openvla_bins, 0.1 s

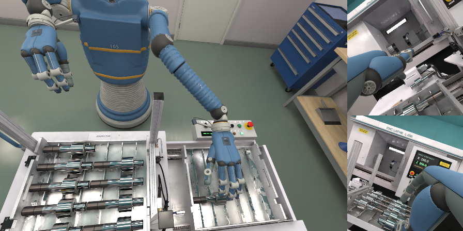R -424 -125 659, 19 89 42, 19 39 -90, 56, tips 27 33 198, 42 115 199, 11 116 199, -18 65 107. L 196 292 772, -7 93 35, -17 -36 92, 0, tips 107 -152 127, 37 -151 199, 7 -168 199, -22 -169 194. Camera 908, 16 -55 -82

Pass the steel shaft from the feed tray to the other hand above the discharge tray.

127 132 134 128 128 128 93 128 128 128 128 128 128 128 128 128 128 128 128 127 132 133 128 128 128 0 128 128 128 128 128 128 128 128 128 128 128 128
